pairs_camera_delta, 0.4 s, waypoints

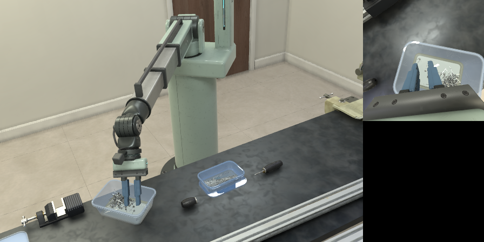R -143 234 1074, 6 100 -3, -100 6 4, 22. Camera 792, -7 -85 -52

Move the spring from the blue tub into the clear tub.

position x=+37 y=-75 z=-13 rotation rx=-13.2 ry=-4.5 rz=-3.7
